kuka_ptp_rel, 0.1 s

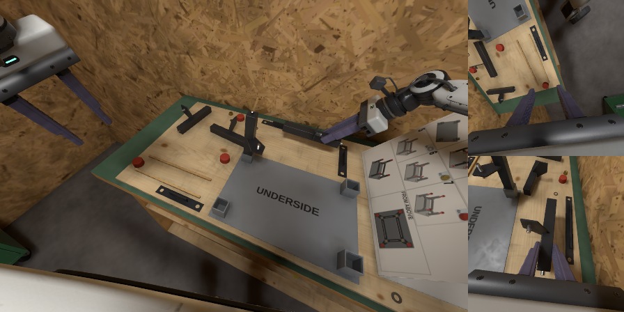R joints 95 40 -112 55 -43 61 -70, 640 -242 99, 19 53 -82, 94 -34 0, 30. L joints 128 75 -94 125 -77 105 -68, 367 340 285, 24 7 -97, -86 47 -18, 54. Torso joints 354. Base. Head 9 49. Camera 148 12 505, 65 10 -75, 15 -99 0

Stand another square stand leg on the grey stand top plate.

R: PTP_REL {A1 1.62, A2 2.50, A3 -0.70, A4 4.25, A5 -0.23, A6 0.54, A7 3.45}
R: GRIP(0.4)
L: PTP_REL {A1 0.09, A2 0.05, A3 0.07, A4 0.15, A5 0.09, A6 0.07, A7 0.11}
